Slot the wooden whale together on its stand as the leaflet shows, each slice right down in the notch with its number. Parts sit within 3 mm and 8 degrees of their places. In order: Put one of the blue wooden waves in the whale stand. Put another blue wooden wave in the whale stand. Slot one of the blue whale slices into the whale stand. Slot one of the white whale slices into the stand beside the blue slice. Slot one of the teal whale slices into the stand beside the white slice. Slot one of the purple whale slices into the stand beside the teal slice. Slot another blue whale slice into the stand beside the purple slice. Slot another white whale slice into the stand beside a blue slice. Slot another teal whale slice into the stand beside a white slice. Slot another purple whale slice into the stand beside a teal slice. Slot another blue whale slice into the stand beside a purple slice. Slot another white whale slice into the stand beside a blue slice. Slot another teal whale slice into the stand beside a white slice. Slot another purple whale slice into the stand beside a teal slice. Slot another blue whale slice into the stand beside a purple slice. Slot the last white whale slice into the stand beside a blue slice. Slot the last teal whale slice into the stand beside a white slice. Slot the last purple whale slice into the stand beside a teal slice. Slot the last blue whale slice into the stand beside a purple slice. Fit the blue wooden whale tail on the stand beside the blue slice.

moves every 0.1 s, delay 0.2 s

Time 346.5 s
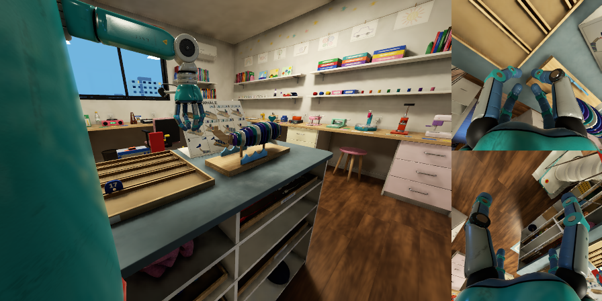C518 R587479236500600500438500578126t500427623i572500623m500572623r428500623e599430164 L463523372500600501452499588025t500519623i519500624m500480623r480500623e403452335 E552517

L456531471499533500500
L462527475499529500500
L468522480499523500500
L481513488500514500500
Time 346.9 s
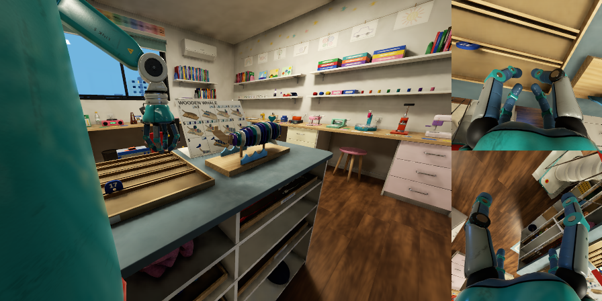C518 R587479236500600500438500578126t500427623i572500623m500572623r428500623e599430164 L444536359500600500497500600025t500519623i519500624m500480623r480500623e399439323 E552517

L492504495
L499499499500501500500
hold
hold
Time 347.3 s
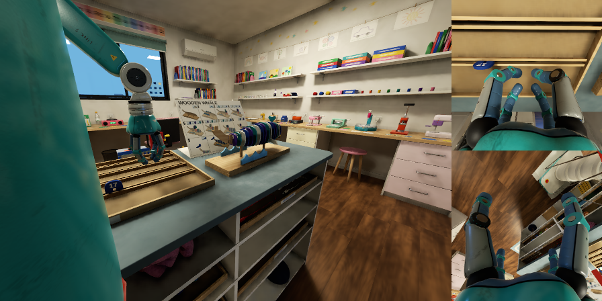C518 R587479236500600500438500578126t500427623i572500623m500572623r428500623e598430164 L439540356500600500510500600025t500519623i519500624m500480623r480500623e399437321 E552517

B493500500
B479500500
B465500499
B456501497
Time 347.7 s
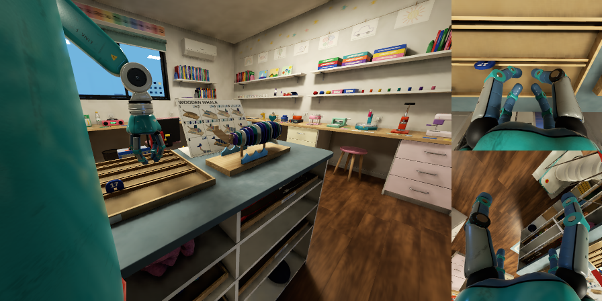C518 R587479236500600500438500578126t500427623i572500623m500572623r428500623e597429163 L439540356500600499510501600025t500519623i519500624m500480623r480500623e397437321 E552517

B454501497
B461501497
B475501497
hold
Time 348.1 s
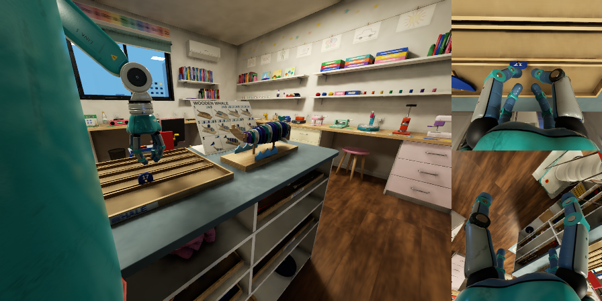C518 R587479236500600500438500578126t500427623i572500623m500572623r428500623e599430165 L440540356500600500510500600025t500519623i519500624m500480623r480500623e399438322 E552517

hold
hold
hold
hold
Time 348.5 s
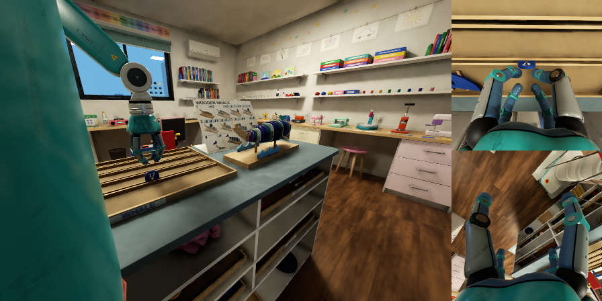C518 R587479236500600500438500578126t500427623i572500623m500572623r428500623e598430164 L439540356500600500510500600025t500519623i519500624m500480623r480500623e398437321 E552517

hold
hold
B500500500
hold
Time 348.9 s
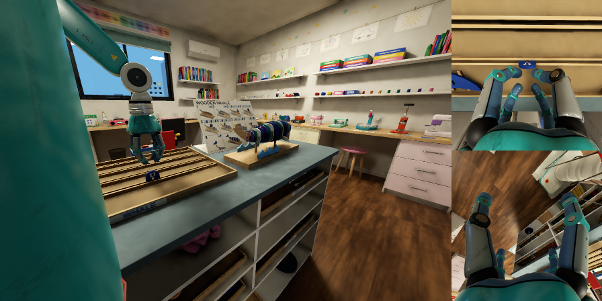C518 R587479236500600500438500578126t500427623i572500623m500572623r428500623e598430164 L439540356500600500510500600025t500519623i519500624m500480623r480500623e399437321 E552517

hold
hold
hold
hold
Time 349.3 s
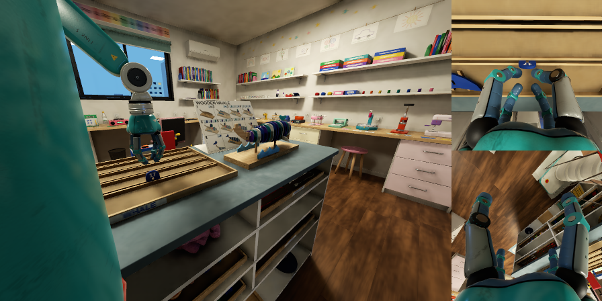C518 R587479236500600500438500578126t500427623i572500623m500572623r428500623e598430164 L439540356500600500510500600025t500519623i519500624m500480623r480500623e399437322 E552517

hold
hold
L499507501
L499515501
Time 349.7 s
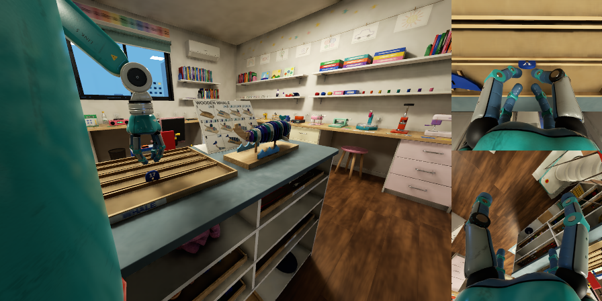C518 R587479236500600500438500578126t500427623i572500623m500572623r428500623e599430164 L439540356500600500510500600025t500519623i519500624m500480623r480500623e399437322 E552517

L498519501
L499519501t500498500i497500500m500503500r503500500
L499515500t500496498i493500497m500506498r506500498
L500511500t500498500i498500500m500503500r502500500
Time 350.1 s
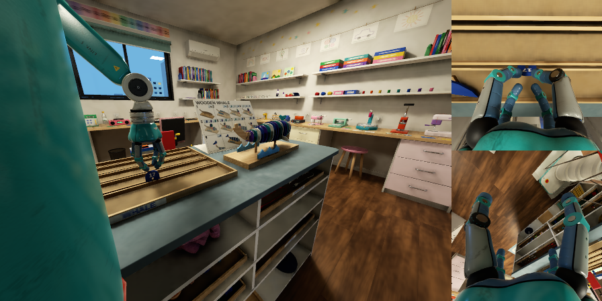C518 R587479236500600500438500578126t500427623i572500623m500572623r428500623e599430164 L439548357500600500510500600024t500519623i519500624m500481623r481500623e400442326 E552517

L500505500t500496499i494500498m500506498r505500498
Lt500501501i501500501m500499501r499500501
hold
Lt500497501i498500501m500502501r502500501
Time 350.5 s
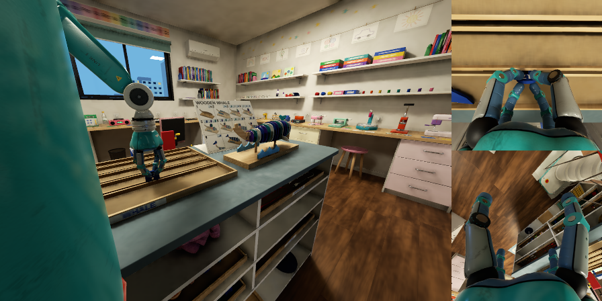C518 R587479236500600500438500578126t500427623i572500623m500572623r428500623e598430164 L439551357500600500510500600016t500515623i514500622m500486622r485500622e400444328 E552517

Lt500495500i496500500m500505500r504500500
Lt500494500i495500500r505500500
Lt500494500i495500500m500506500r505500500
Lt500499499i498500499m500502499r501500499
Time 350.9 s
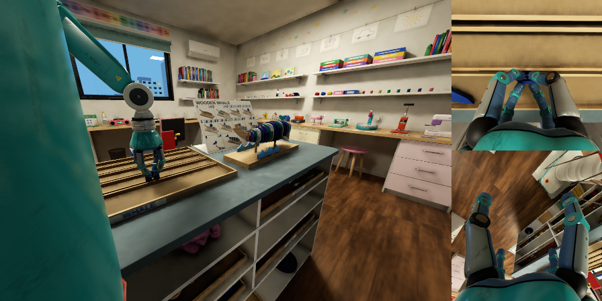C518 R587479236500600500438500578126t500427623i572500623m500572623r428500623e598430164 L439551357500600500510500600011t500512624i513500623m500487624r487500623e400444328 E552517

Lt500493496i489500494m500511494r510500494
Lt500487491i480500487m500520486r520500487
Lt500483488i476500482m500525482r524500483
Lt500484490i477500484m500524484r522500486
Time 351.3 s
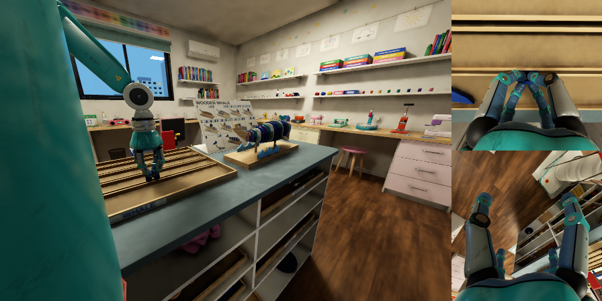C518 R587479236500600500438500578126t500427623i572500623m500572623r428500623e599430164 L439551357500600500510500600006t500510623i510500622m500490622r490500622e400444328 E552517

Lm500523484r521500486
hold
hold
L500490500
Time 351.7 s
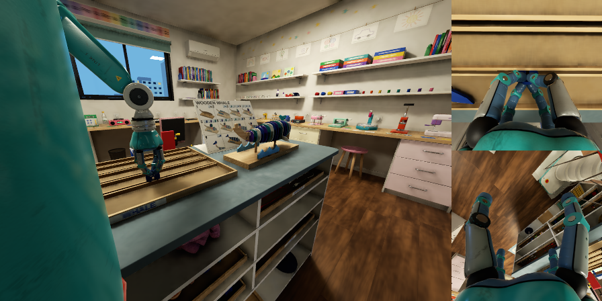C518 R587479236500600500438500578126t500427623i572500623m500572623r428500623e599430164 L439551357500600500510500600006t500509622i510500622m500490622r490500621e400444328 E552517

L501479501
L508468505501496500500
L518463511500490500500
L530465520500481500500
